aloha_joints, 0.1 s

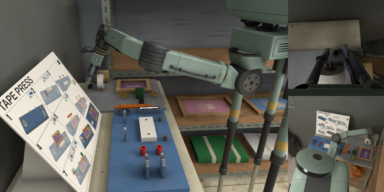R joints 5 106 91 76 97 82 -64, 756 -449 908, 41 -13 -90, -31 -95 0, 39. Torso joints 584. Base. Camera 864 661 1311, -31 -86 -42, -94 34 0
[0.093, 1.853, 1.590, 1.319, 1.688, 1.426, -1.120, 0.32, 0.584, 0.000, 0.000, 0.000]

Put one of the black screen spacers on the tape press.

[0.088, 1.837, 1.604, 1.335, 1.702, 1.409, -1.134, 0.32, 0.584, 0.000, 0.000, 0.000]
